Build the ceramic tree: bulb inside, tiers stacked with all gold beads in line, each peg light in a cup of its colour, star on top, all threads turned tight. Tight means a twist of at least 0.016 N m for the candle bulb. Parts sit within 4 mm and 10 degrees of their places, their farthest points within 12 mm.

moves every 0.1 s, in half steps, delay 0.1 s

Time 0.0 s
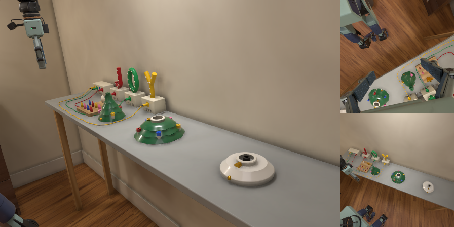C519 R363535539500600500461500592138e329434464

hold
B503499502
B511496506
B521492511
B532489516
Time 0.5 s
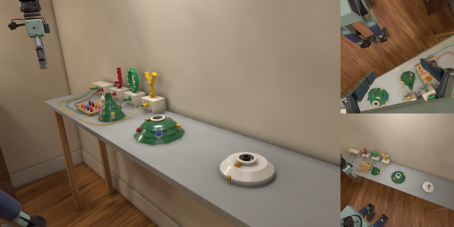C519 R365535540500600500460500592138e331434464

B541486521
B549484526
B555482529
B560480531
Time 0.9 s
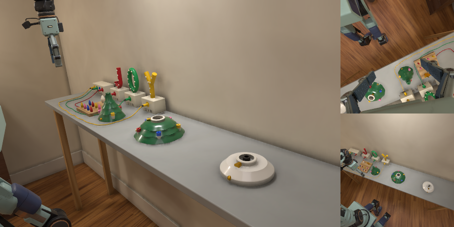C519 R378535545500600500454500589138e347434467

B562479532
B562479533
B559480532
B557481530
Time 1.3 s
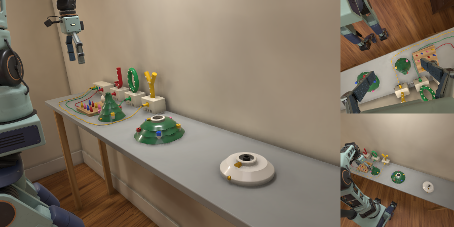C519 R397535553500600500445500584138e373434472

B552483527
B544485523
B537488520
B527491515
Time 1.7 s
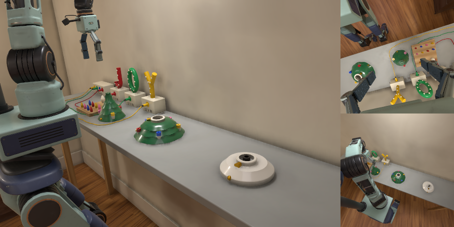C519 R410535561500600500439500579138e395435479

B517494509
hold
hold
hold
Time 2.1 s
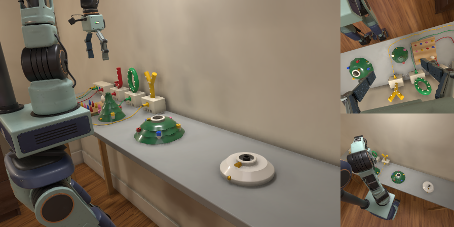C519 R414535564500600500437500578138e402435482

hold
hold
hold
hold
R496506515500494500460
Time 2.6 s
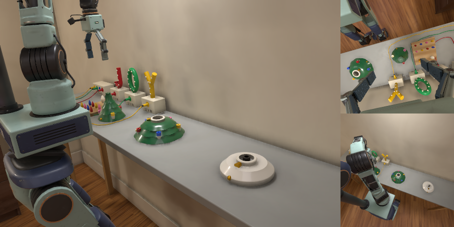C519 R414535563500600500437500578138e402434482

R490512535500488500460
R480524563500480500460
R474532584500472500460
R471536597500466500460
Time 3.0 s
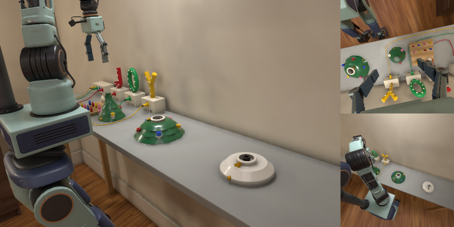C519 R412538571500600500430500572116e401437490

R470536601501466498460
R471536600503466500460
R470538599503466500465
R470542599503466500500
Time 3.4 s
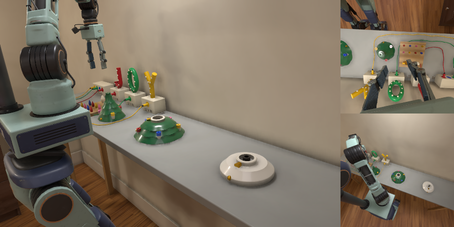C519 R405546592500600499414501552059e399446510

R471546594502468501500
R473558591502470501500
R478570582503472500500
R479582568503476500500
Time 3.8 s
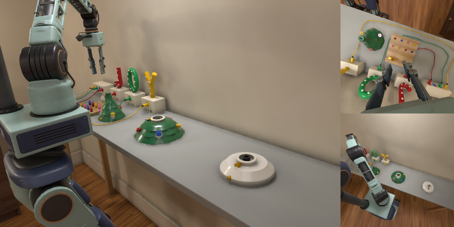C519 R399556613500600498404500529038e398463529

R485588554503482500500
R491586534503490500500
R496574517503494500500
R499550507
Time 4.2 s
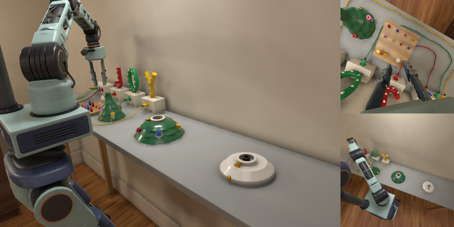C519 R395575625500600499401501516038e398480541

R500532503
R500514500
R500504500
hold
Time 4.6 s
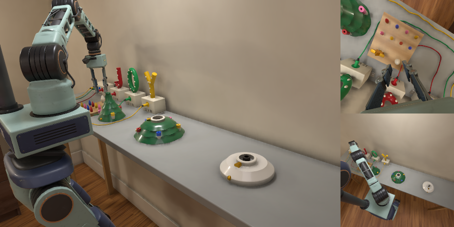C519 R395583626500600500401501514038e397483543

hold
hold
R500516500
R500532500
R500546500
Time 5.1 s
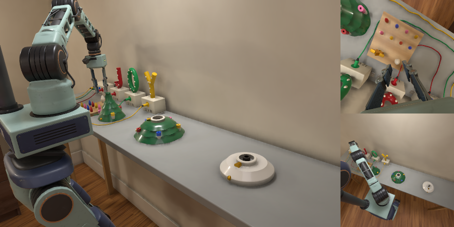C519 R395584626500600500401500515038e397484543

R500550500
R500544500
R499528502
R500512500
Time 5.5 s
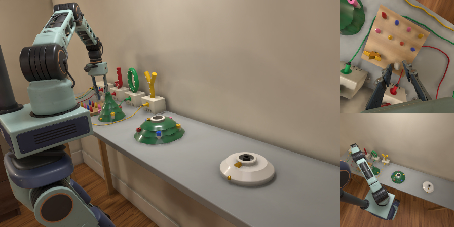C519 R395594626501600500401501515038e397489545

hold
hold
R500498500502500501478
hold
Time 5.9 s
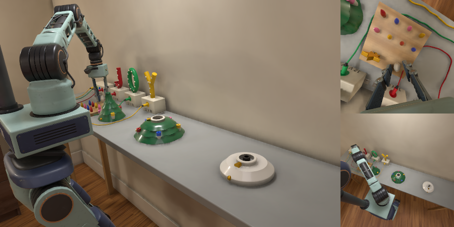C519 R395596626500600500401501515038e397489546

hold
hold
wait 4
R500498500
R500484500
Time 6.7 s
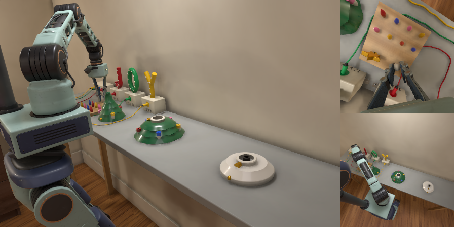C519 R395595626500600500401500515020e398489545

R501464498
R506434492
R515412481498498499500
R530410460497494500500e508426458
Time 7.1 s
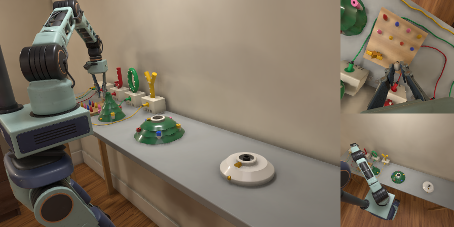C519 R395588625500600501401500515020e398484543

R543428440497490500500
R557450425500490500500
R563470418498488499500
R564486413497488500500
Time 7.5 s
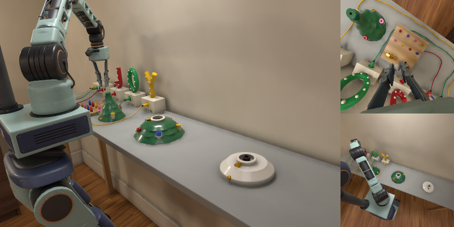C519 R404572613500600501400500508020e402466532

R566496412497486500500
R568502411497486500500
R567502413498488499500
R566502414498488499500
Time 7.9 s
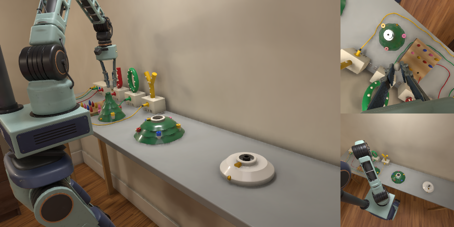C519 R419570594500600500400500498020e409453519

R564502413498488499500
R566502412497488500500
R567502410499486502500
R568502411500486500500
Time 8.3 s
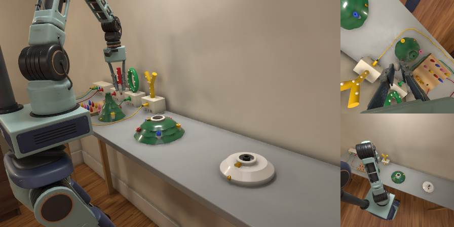C519 R433570575500600500401500489020e415446508

R567502413498488499500
R566502412498488499500
R566502412498488499500
R567502410498488499500
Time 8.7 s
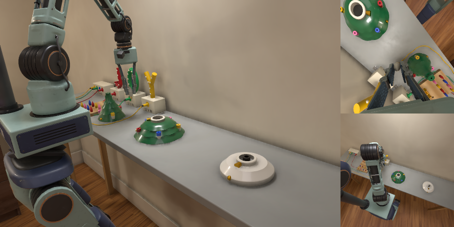C519 R448571555500600501402500479020e419441497

R567502413498486499500
R567502413498486499500
R567502410497488500500
R567502410497488500500
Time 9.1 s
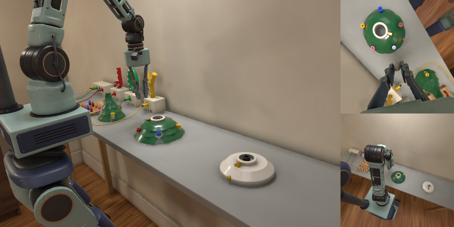C519 R463571536500600501405500469020e423439488

R566502412498486499500
R566502412498486499500
R566502412498488499500e518502484
R566504412498488499500
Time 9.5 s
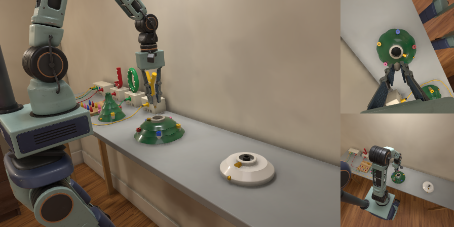C519 R477572516500600500408500460020e428438481

R564502413498486499500
R567502413498486499500
R568502411498488499500
R566502412498488499500
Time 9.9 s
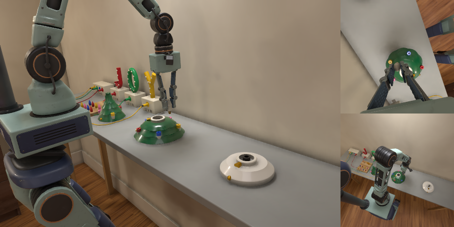C519 R492572497500600500413500451020e434439477

R566502412500486500500
R566502412500486500500
R564502413498488499500
R564502413498488499500
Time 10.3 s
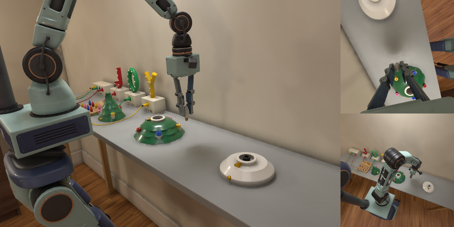C519 R507573477499600501418500443020e443443471

R567502410498488499500
R567502410498488499500
R566502412500486497500
R566504412500486497500
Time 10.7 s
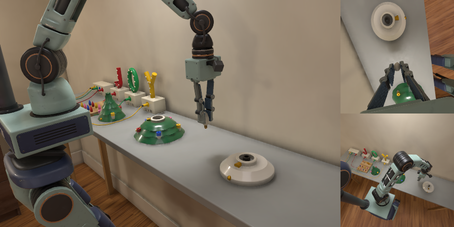C519 R521573458499600500424499435020e453448464

R566506414498488499500e546538468
R561508421498488499500e545542469
R553512430498490499500e539540467
R542516441498492499500e534536471
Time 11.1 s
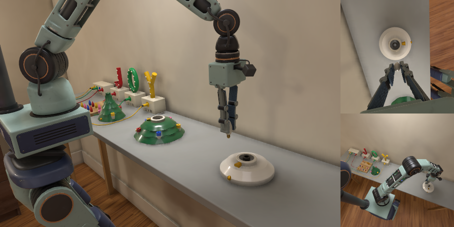C519 R535574439499600500431500428020e464457456

R532518457500494497500
R519520477
R508520491
R504512498
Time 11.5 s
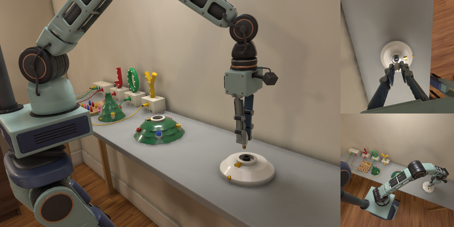C519 R543578429500600500434500425020e470464450

hold
hold
hold
hold
R501500498
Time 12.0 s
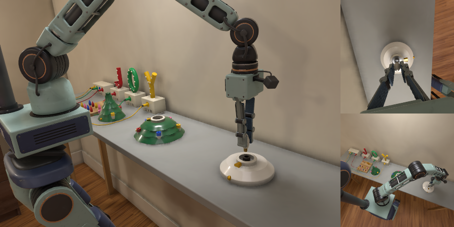C519 R543580429501600500434500425020e470465450

R504502498
R504504498
R503508500
R500510500
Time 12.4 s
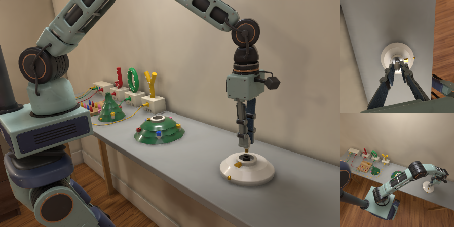C519 R544581429500600500434500425020e471465450

R500510500
R500510500
R500512500
R500510500
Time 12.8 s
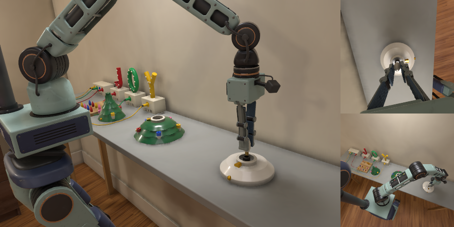C519 R544583429501600500434500425020e472466449

R498510499
R498510499
R500510500
R502508501
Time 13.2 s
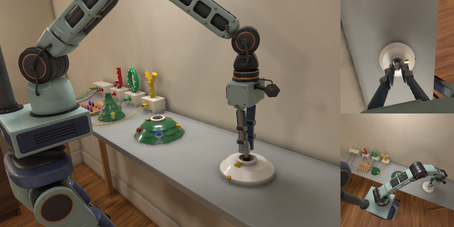C519 R544585429500600500434500425021e472467449

hold
hold
R500504500500522500500
R500506500500548500500
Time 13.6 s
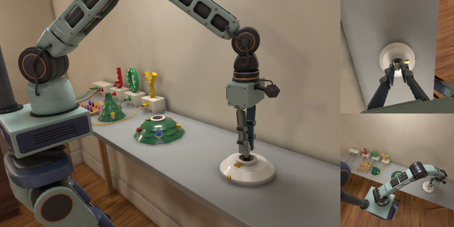C519 R544585429500600500432500427020e473467449

R500506500500576500500
R500506500500600500500
R500506500500610500500e511510537
R500506500500610500500
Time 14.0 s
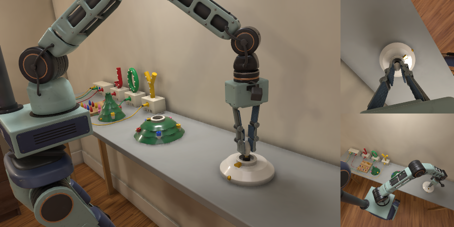C519 R544585429500600500402500479020e474468453

R500506500500610500500
R500506500500610500500
R500506500500612500500
R500506500500612500500e511516537
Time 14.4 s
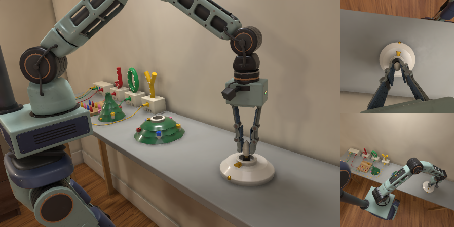C519 R544585429500600500418500558020e476470460

R499506502500610500500
R499506502500610500500
R499506502500610500500
R499504502500610500500
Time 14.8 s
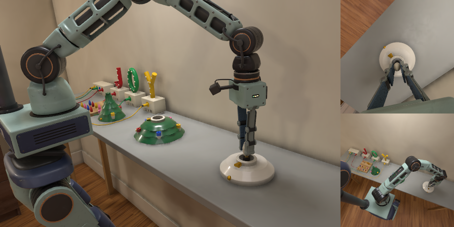C519 R544586429500600500488500599020e477473467

R499504502500612500500e511524534
R499504502500610500500
R500504503500610500500
R500504503500610500500
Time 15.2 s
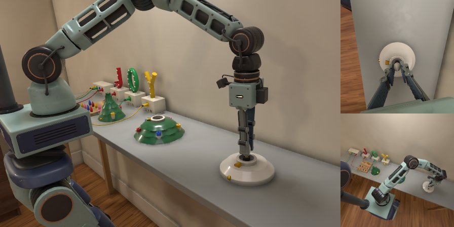C519 R544586428500600500565500576020e479477474

R500504503500610500500
R500504503500612500500e509526527
R500504503500610500500
R500504503500610500500
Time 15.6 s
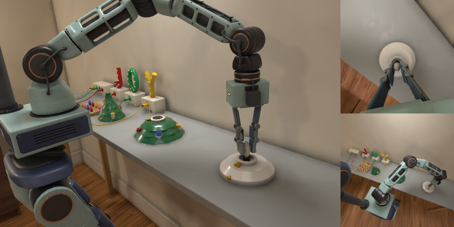C519 R544586428500600500600500503020e481482479

R500504503501610498500
R500504503498610499500e506526525
R500504503500608500500
R500504503500606500500
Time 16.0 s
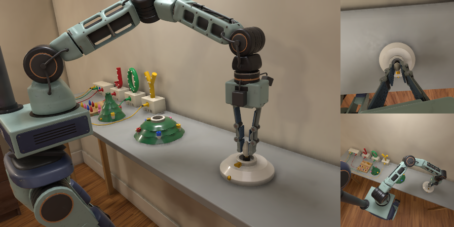C519 R544586428500600500570500429020e482486483

R500504503500588500500e503522518
R500504503500564500500
R500504503500536500500
hold
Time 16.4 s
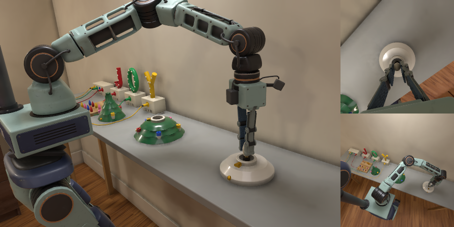C519 R544586428500600500519500402020e483490486

hold
R500500500
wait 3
R500500500500500500514
hold
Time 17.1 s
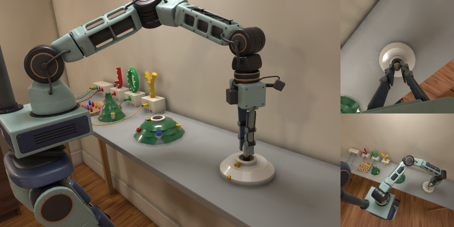C519 R544586428500600500517500401020e483491486

hold
hold
R500500500500498500500
R500502500500482500500
